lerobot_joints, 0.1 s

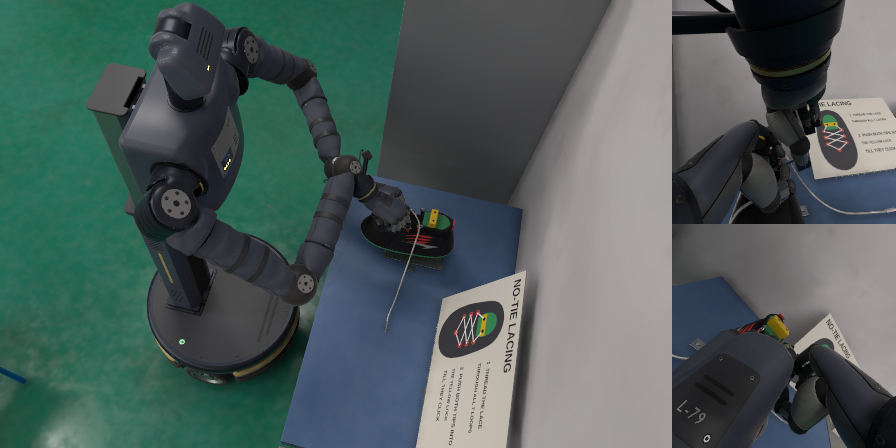R joints 56 6 -80 96 4 -106 71, 533 16 147, 19 -29 -94, 98 -5 22, 0, tips 17 38 106, 19 52 108, 7 45 63, -10 43 56, -22 41 51. L joints 23 37 -62 108 -53 -36 126, 539 38 140, 57 -61 -54, -76 -16 -62, 4, tips 18 -33 106, 18 -61 108, 6 -43 74, -10 -40 66, -21 -39 60. Torso joints 758. Base. Camera 519 -818 1637, -8 48 -87, 97 23 4
{"right_j1.pos": 55.8, "right_j2.pos": 6.2, "right_j3.pos": -79.7, "right_j4.pos": 96.4, "right_j5.pos": 3.9, "right_j6.pos": -106.2, "right_j7.pos": 71.1, "right_grip.pos": 0, "right_thumb_x.pos": 17.3, "right_thumb_y.pos": 38.1, "right_thumb_z.pos": 106.3, "right_index_x.pos": 19.1, "right_index_y.pos": 51.7, "right_index_z.pos": 108.0, "right_middle_x.pos": 6.7, "right_middle_y.pos": 45.3, "right_middle_z.pos": 62.8, "right_ring_x.pos": -10.2, "right_ring_y.pos": 42.8, "right_ring_z.pos": 55.8, "right_little_x.pos": -22.1, "right_little_y.pos": 41.4, "right_little_z.pos": 51.0, "left_j1.pos": 22.6, "left_j2.pos": 37.2, "left_j3.pos": -61.9, "left_j4.pos": 108.1, "left_j5.pos": -52.6, "left_j6.pos": -35.7, "left_j7.pos": 126.2, "left_grip.pos": 4, "left_thumb_x.pos": 17.9, "left_thumb_y.pos": -32.8, "left_thumb_z.pos": 106.2, "left_index_x.pos": 18.3, "left_index_y.pos": -60.6, "left_index_z.pos": 107.9, "left_middle_x.pos": 6.5, "left_middle_y.pos": -43.4, "left_middle_z.pos": 74.2, "left_ring_x.pos": -9.9, "left_ring_y.pos": -40.4, "left_ring_z.pos": 65.8, "left_little_x.pos": -21.2, "left_little_y.pos": -39.0, "left_little_z.pos": 59.6, "t1.pos": 758.3, "forward.pos": 0.0, "left.pos": 0.0, "turn_left.pos": 0.0}

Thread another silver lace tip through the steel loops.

{"right_j1.pos": 55.8, "right_j2.pos": 6.2, "right_j3.pos": -79.7, "right_j4.pos": 96.3, "right_j5.pos": 3.9, "right_j6.pos": -106.2, "right_j7.pos": 71.1, "right_grip.pos": 1, "right_thumb_x.pos": 18.4, "right_thumb_y.pos": 47.0, "right_thumb_z.pos": 101.4, "right_index_x.pos": 21.1, "right_index_y.pos": 43.7, "right_index_z.pos": 102.0, "right_middle_x.pos": 6.7, "right_middle_y.pos": 45.1, "right_middle_z.pos": 63.3, "right_ring_x.pos": -10.4, "right_ring_y.pos": 43.0, "right_ring_z.pos": 55.4, "right_little_x.pos": -21.5, "right_little_y.pos": 41.5, "right_little_z.pos": 51.6, "left_j1.pos": 22.6, "left_j2.pos": 37.2, "left_j3.pos": -61.9, "left_j4.pos": 108.1, "left_j5.pos": -52.6, "left_j6.pos": -35.7, "left_j7.pos": 126.1, "left_grip.pos": 1, "left_thumb_x.pos": 16.9, "left_thumb_y.pos": -36.8, "left_thumb_z.pos": 106.2, "left_index_x.pos": 18.3, "left_index_y.pos": -56.6, "left_index_z.pos": 107.9, "left_middle_x.pos": 6.4, "left_middle_y.pos": -43.5, "left_middle_z.pos": 74.4, "left_ring_x.pos": -10.0, "left_ring_y.pos": -40.4, "left_ring_z.pos": 65.9, "left_little_x.pos": -21.0, "left_little_y.pos": -38.9, "left_little_z.pos": 59.6, "t1.pos": 758.3, "forward.pos": 0.0, "left.pos": 0.0, "turn_left.pos": 0.0}
